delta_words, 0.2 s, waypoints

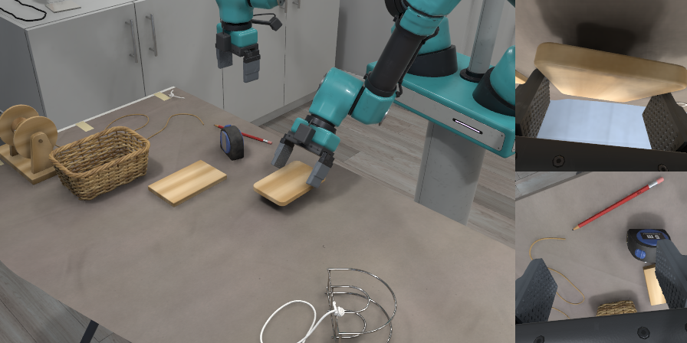R -48 538 1260, 0 100 0, 61 0 -79, 94. L 81 658 999, -46 76 -45, 70 0 -71, 89. Camera 709, 0 55 83, 100 0 0

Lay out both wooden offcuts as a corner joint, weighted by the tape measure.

R left 12 down 18 near 45 ccw 2 L right 9 down 14 away 16 tipaway 0 close 13
